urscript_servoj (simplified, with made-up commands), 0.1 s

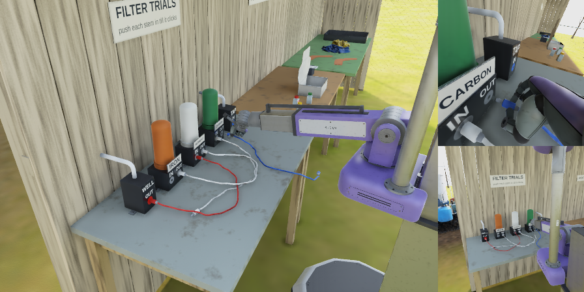R joints -5 79 134 -41 -53 107, 787 -18 29, 46 14 -88, 28 -96 0, 0, tips 18 35 104, 20 60 104, 7 32 69, -8 28 62, -17 31 54. Torso joints 674. Base. Camera -136 1237 837, 55 -68 -48, -78 -62 -1
servoj([-0.0958, 1.3846, 0.134, -0.7094, -0.9208, 1.8642])
rq_move(255)
set_thumb([0.018, 0.035, 0.104])
set_index([0.020, 0.060, 0.104])
set_middle([0.007, 0.032, 0.069])
set_ring([-0.008, 0.028, 0.062])
set_little([-0.017, 0.031, 0.054])
set_torso([0.674])
set_base([0.000, 0.000, 0.0000])

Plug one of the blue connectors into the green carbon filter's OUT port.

servoj([-0.0963, 1.3843, 0.133, -0.7095, -0.9207, 1.8641])
rq_move(254)
set_thumb([0.020, 0.049, 0.096])
set_index([0.022, 0.043, 0.093])
set_middle([0.007, 0.033, 0.069])
set_ring([-0.008, 0.029, 0.062])
set_little([-0.016, 0.031, 0.056])
